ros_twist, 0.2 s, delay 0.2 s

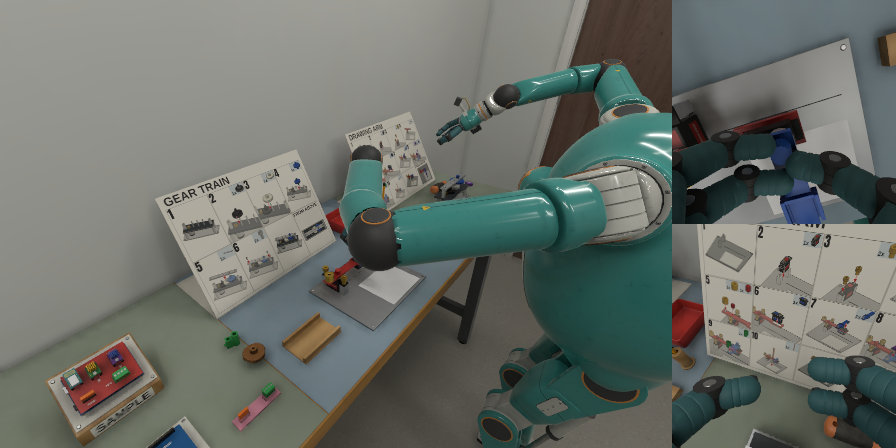R 527 -268 235, 72 27 -63, 36 -93 1, 30, tips 0 -24 129, 12 23 131, -12 23 131. L 464 229 84, -1 -1 -100, -36 -93 1, 0, tips 0 10 129, 12 -14 131, -12 -1 127. Base. Camera 38 826 589, 57 -65 -51, -76 -65 -2

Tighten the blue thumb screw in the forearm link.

right_twist: {linear: {x: 0.000, y: 0.000, z: 0.000}, angular: {x: 0.00, y: 0.00, z: 0.00}}
right_gripper: {position: 0.030}
right_thumb: {thumb_x: 0.000, thumb_y: 0.000, thumb_z: 0.000}
right_index: {index_x: 0.000, index_y: 0.000, index_z: 0.000}
right_middle: {middle_x: 0.000, middle_y: 0.000, middle_z: 0.000}
left_twist: {linear: {x: 0.012, y: 0.006, z: 0.000}, angular: {x: -0.02, y: 0.00, z: -2.07}}
left_gripper: {position: 0.000}
left_thumb: {thumb_x: 0.000, thumb_y: 0.000, thumb_z: 0.000}
left_index: {index_x: 0.000, index_y: 0.000, index_z: 0.000}
left_middle: {middle_x: 0.000, middle_y: 0.000, middle_z: 0.000}
cmd_vel: {linear: {x: 0.000, y: 0.000}, angular: {z: 0.00}}
